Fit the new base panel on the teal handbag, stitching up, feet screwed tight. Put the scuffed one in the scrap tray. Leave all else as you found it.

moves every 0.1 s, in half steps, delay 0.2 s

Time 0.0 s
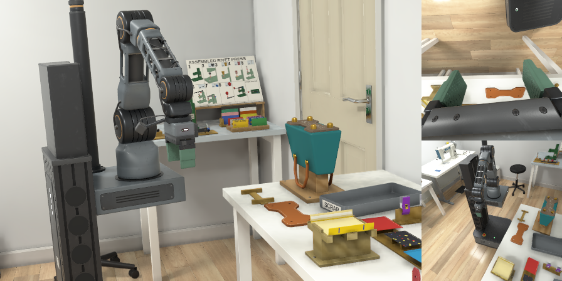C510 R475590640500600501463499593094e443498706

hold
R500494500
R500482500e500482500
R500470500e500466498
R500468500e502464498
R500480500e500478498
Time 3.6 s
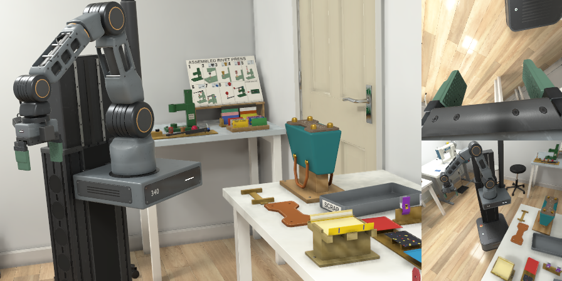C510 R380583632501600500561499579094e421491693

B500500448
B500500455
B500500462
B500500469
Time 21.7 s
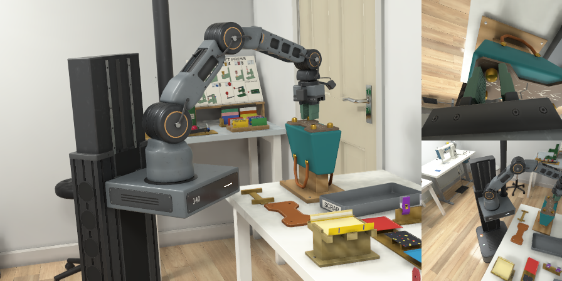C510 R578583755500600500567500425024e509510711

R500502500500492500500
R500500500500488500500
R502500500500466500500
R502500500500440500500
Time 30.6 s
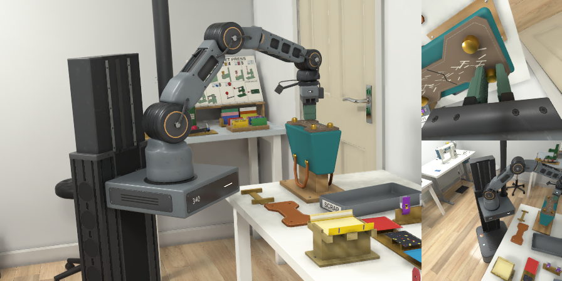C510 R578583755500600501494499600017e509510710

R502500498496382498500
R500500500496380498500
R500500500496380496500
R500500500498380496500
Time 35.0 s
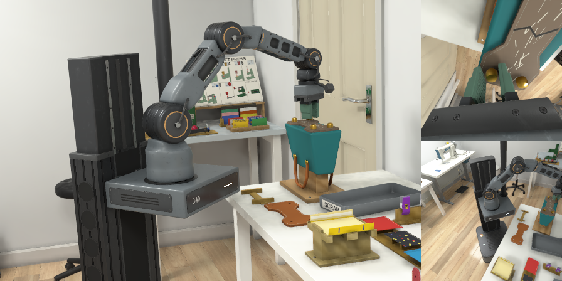C510 R578582755500600500413500451024e509510711

R500500500502618500500
R500502500502620500500
R500500500502618500500
R500500498500618500500
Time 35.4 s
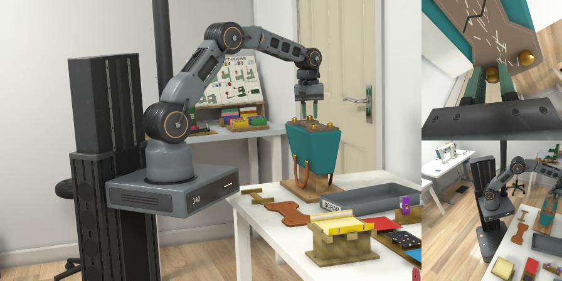C510 R578582755500600500407500538024e509510711

R500500500500620500500
R500500500502618500500
R500500500502618500500
R500500498502620500500
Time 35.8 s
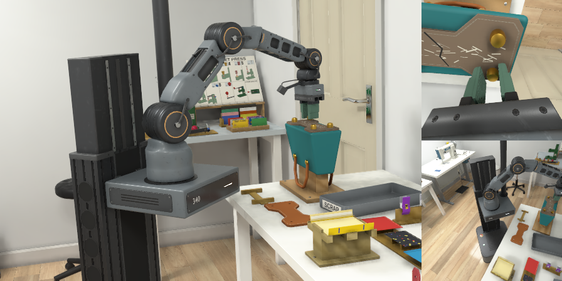C510 R578582755500600500471500596024e509510711

R500500500502620500500
R500500500502618500500
R500500500500618500500
R500500500500620500500
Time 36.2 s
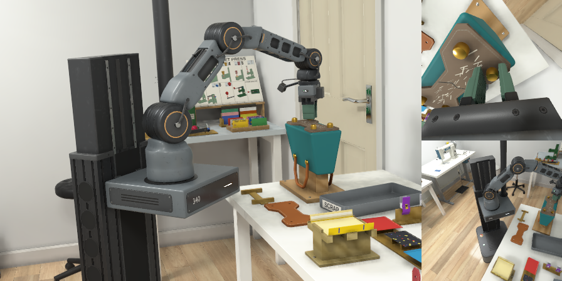C510 R578582755500600500557500582024e509510710

R500500500502620498500
R500500500502618498500
R500500500502618500500
R500500500502616500500
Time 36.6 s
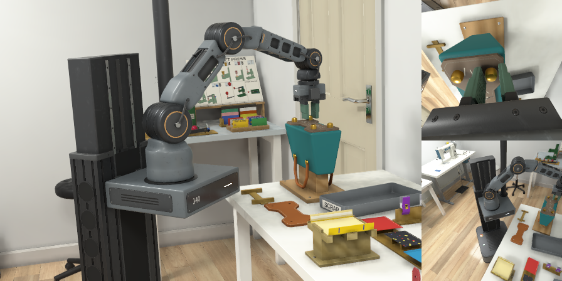C510 R578582755501600500600499507024e509510711

R500500498500600500500
R498500498500576500500
R500500500500542500500
R500500500500514500500
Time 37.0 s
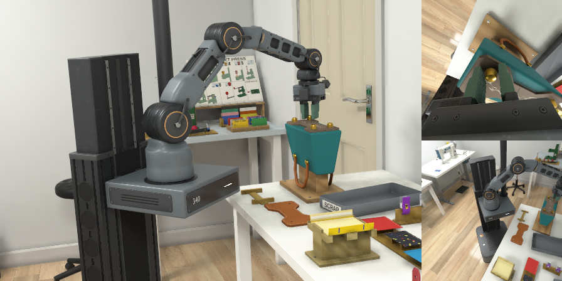C510 R578582755500600500579500439024e509510711

hold
hold
R500500500500496500476
R500500500500494500500
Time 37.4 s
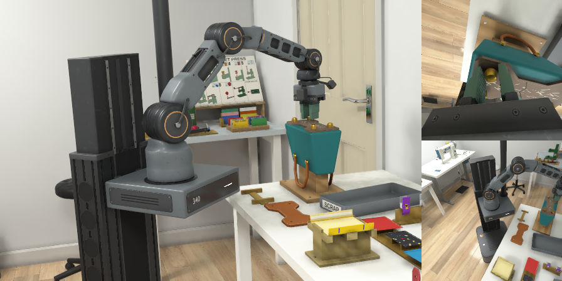C510 R578582755500600499566500425024e509510711

R500502500500494500500
R500500500500488500500
R500500500500466500500
R500500500500440500500
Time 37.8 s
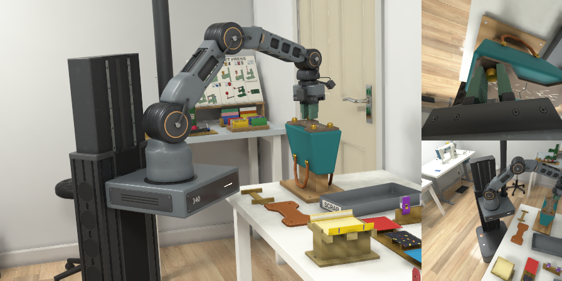C510 R578582755500600500569500428018e509510711

R500500500500410500500
R500500500498392500500
R500500498498382500500
R500500498498380500500
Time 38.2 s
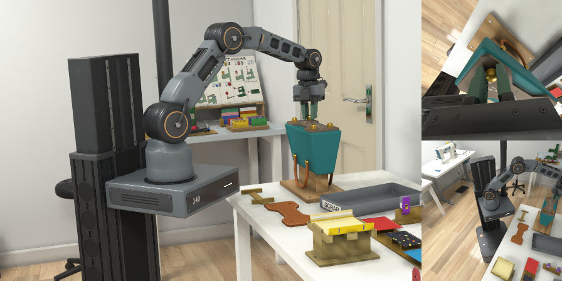C510 R578582755500600500596500474017e509510711

R500500498498382500500
R500500498498382500500
R500500498498382500500
R500500498498382500500
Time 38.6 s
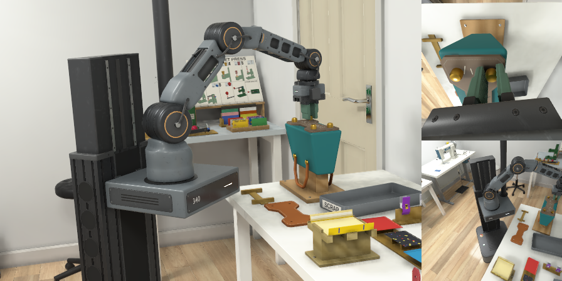C510 R578582755500600501581500558017e509510710

R500500498496380498500
R500500498496380498500
R500500498496380500500
R500500498496382500500
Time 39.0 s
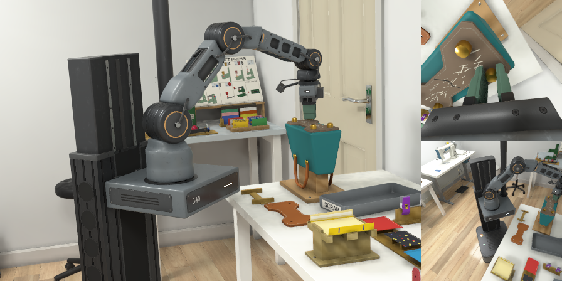C510 R578582755500600501516499599017e509510710

R500500498496382498500
R500500498496382498500
R500500498496380498500
R500500498496380498500
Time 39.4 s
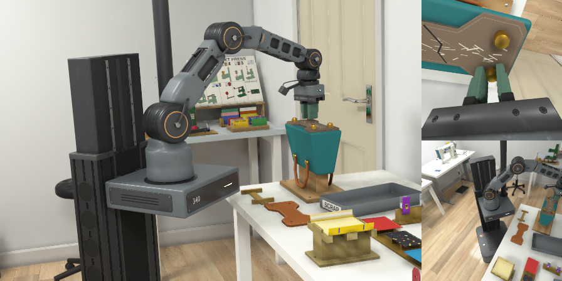C510 R578582755500600501425499567017e509510710

R502500498496382496500
R502500498496382496500
R502498498498380496500
R502498498498380498500
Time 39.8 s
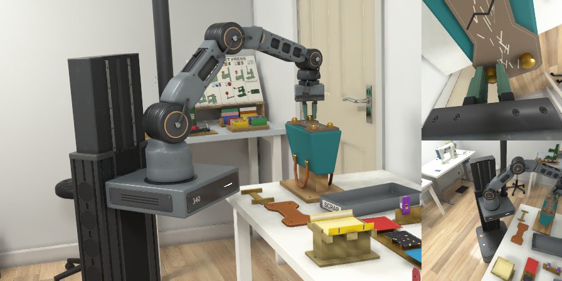C510 R578582755499600501400499495017e509510710

R500496498498380498500
R500494498500380498500
R500494498500382498500
R500492498498386498500
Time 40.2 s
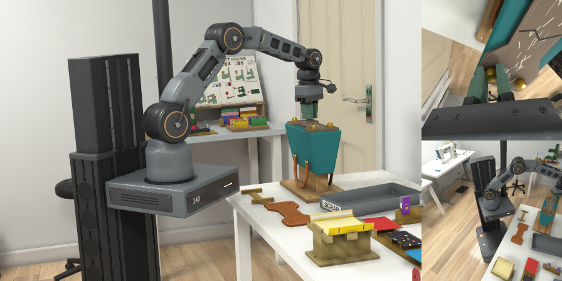C510 R578582755499600500442500418017e509510711

R502492498498400498500
R500492498500424498500
R502492498500458498500
hold
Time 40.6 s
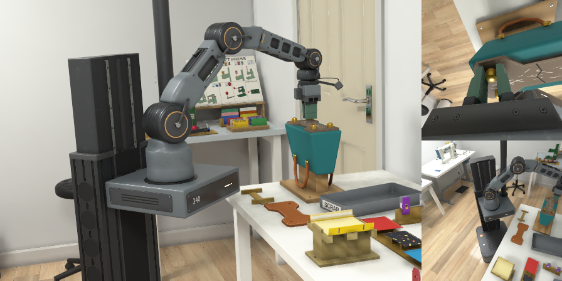C510 R578582755500600500528500404017e509510710

R500492498500498498500
hold
R500500498500500500500
hold
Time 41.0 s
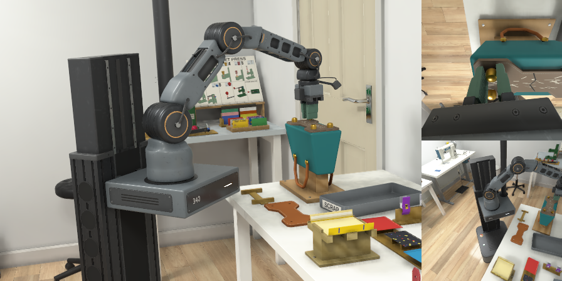C510 R578582755500600500540500408017e509510710

hold
hold
R500500500500500500500
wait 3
R500498498500502500510
